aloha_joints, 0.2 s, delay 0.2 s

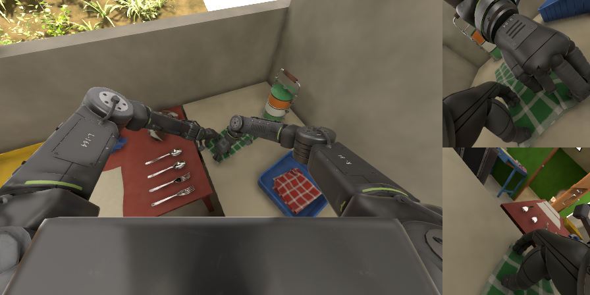R joints 59 14 -95 57 112 -62 -97, 453 -9 813, 0 1 -100, -59 81 1, 46, tips 12 10 104, 20 69 105, 5 68 105, -8 34 56, -18 33 50. L joints 80 16 -139 74 29 -4 70, 531 48 813, 1 0 -100, -59 81 0, 46, tips 12 -10 105, 20 -68 105, 6 -68 105, -8 -34 55, -18 -33 50. Torso joints 828. Base. Head 0 60. Camera 120 0 1481, 50 0 -87, 0 -100 0
[1.404, 0.277, -2.418, 1.285, 0.507, -0.065, 1.230, 0.57, 0.012, -0.010, 0.105, 0.020, -0.068, 0.105, 0.006, -0.068, 0.105, -0.008, -0.034, 0.055, -0.018, -0.033, 0.050, 1.024, 0.244, -1.654, 0.988, 1.951, -1.078, -1.699, 0.57, 0.012, 0.010, 0.104, 0.020, 0.069, 0.105, 0.005, 0.068, 0.105, -0.008, 0.034, 0.056, -0.018, 0.033, 0.050, 0.828, 0.000, 0.000, 0.000, 0.000, 1.046]

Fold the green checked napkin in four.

[1.399, 0.264, -2.423, 1.265, 0.513, -0.054, 1.233, 0.37, 0.013, -0.023, 0.103, 0.020, -0.062, 0.104, 0.006, -0.061, 0.103, -0.008, -0.034, 0.053, -0.018, -0.033, 0.048, 1.020, 0.239, -1.649, 0.964, 1.957, -1.088, -1.717, 0.31, 0.013, 0.027, 0.102, 0.019, 0.061, 0.105, 0.005, 0.060, 0.104, -0.008, 0.034, 0.054, -0.017, 0.033, 0.048, 0.827, 0.000, 0.000, 0.000, 0.002, 1.046]
